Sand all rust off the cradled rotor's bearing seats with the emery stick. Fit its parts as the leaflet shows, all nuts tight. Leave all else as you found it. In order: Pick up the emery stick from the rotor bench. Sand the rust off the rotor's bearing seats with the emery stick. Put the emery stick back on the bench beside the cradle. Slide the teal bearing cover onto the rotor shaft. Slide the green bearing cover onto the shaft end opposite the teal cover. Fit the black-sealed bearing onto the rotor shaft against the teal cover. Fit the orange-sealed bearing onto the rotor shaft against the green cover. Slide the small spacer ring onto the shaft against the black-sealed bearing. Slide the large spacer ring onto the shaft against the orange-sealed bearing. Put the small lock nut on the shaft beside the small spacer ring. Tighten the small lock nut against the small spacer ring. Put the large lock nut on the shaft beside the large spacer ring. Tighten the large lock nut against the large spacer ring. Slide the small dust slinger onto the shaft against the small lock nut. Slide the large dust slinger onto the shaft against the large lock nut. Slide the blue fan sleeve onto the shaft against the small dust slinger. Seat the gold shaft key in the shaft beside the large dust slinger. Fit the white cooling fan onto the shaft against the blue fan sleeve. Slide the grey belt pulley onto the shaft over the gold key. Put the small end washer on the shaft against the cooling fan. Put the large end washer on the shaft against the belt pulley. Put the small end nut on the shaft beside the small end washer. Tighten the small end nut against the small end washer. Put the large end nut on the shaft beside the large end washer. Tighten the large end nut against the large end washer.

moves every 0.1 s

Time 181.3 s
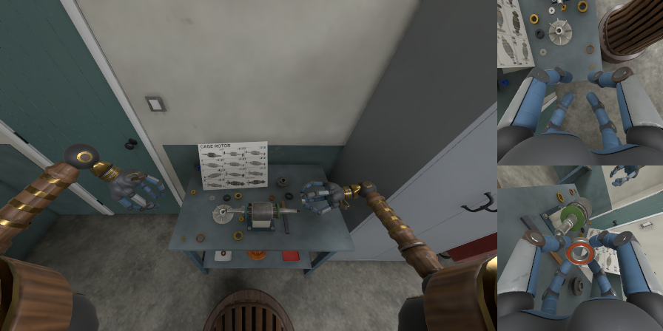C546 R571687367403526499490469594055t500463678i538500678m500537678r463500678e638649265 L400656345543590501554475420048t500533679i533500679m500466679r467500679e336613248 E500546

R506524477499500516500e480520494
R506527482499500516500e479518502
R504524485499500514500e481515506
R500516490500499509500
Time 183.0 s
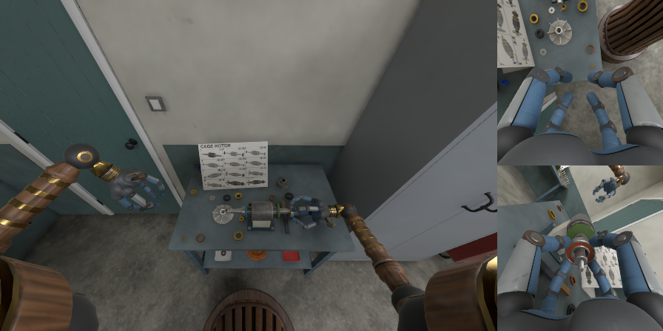C546 R556699357400500498499469595055t500463678i538499678m500537678r463500678e623663261 L400656346543590500554475420048t500533679i533500679m500466679r467500679e337612248 E500546

R495499499
R497500499
R496499499
R495499499
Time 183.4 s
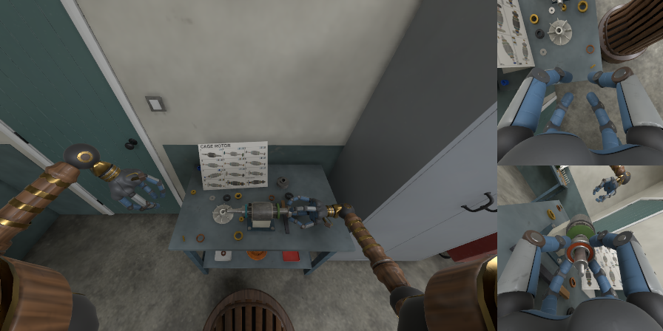C546 R553699357400500499499469595055t500463678i538499678m500537678r463500678e622664260 L400656346543590500554475420048t500533679i533500679m500466679r467500679e336613248 E500546

R495499499
R496499499
R498499499
hold
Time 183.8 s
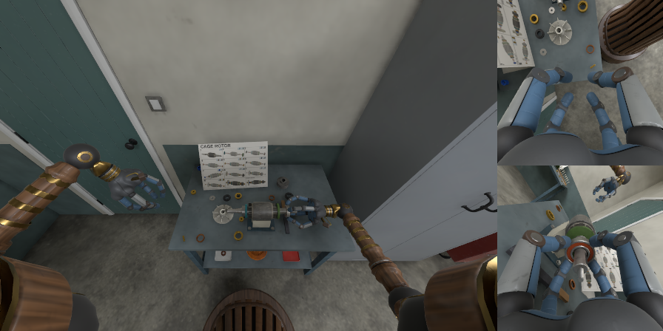C546 R552699358400500499499469595055t500463678i538499678m500537678r463500678e621664260 L400656346543590500554475420048t500533679i533500679m500466679r467500679e337613248 E500546

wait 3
R500500498
hold
R500500499
hold
Ri479499491m500480492r520500491
R499500499
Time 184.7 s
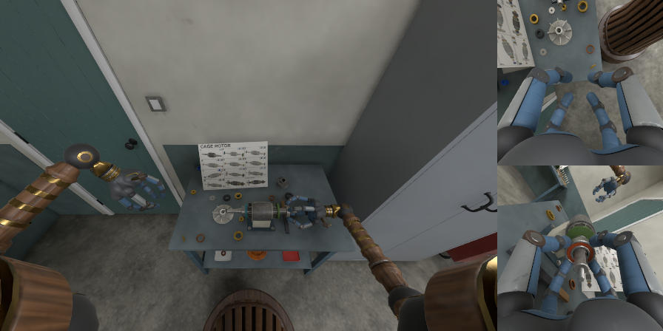C546 R552699358400500499499469595055t500463678i538499678m500537678r463500678e621665260 L400656346543590500554475420048t500533679i533500679m500466679r467500679e337613248 E500546

R493500499
R486500499
R481500498
R483500498e496502500
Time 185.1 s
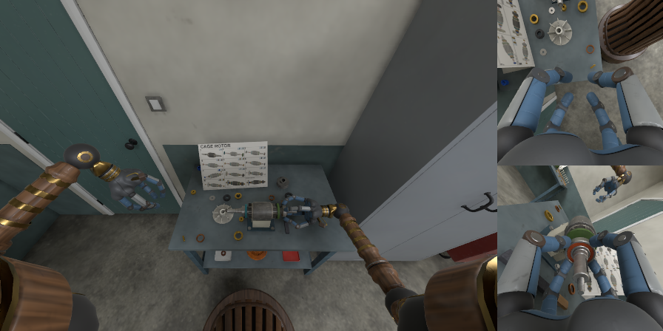C546 R546699357400500499499469595055t500463678i538500678m500538678r463500677e619666260 L400656346543590500554475420048t500533679i533500679m500466679r467500679e337613248 E500546

R486500499e498501500
R491500499
R496500498
hold
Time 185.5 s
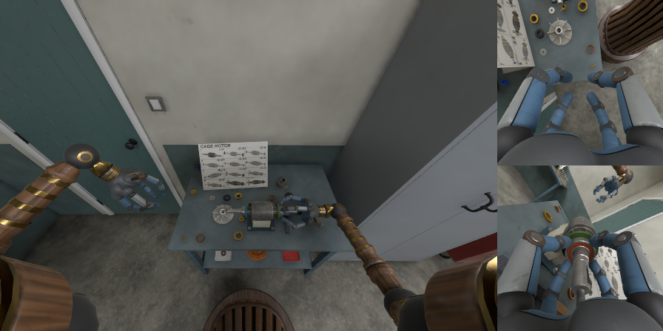C546 R543699357400500499499469595055t500463678i538500678m500538678r463500678e618666259 L400656346543590500554475420048t500533679i533500679m500466679r467500679e337613248 E500546

hold
R499500499
R498500499
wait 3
R499501499t500507497i489500496m500490496r511500496 L512504503499500501500
Rt500501500i499500500m500499500r501500500 L525509508498500502500
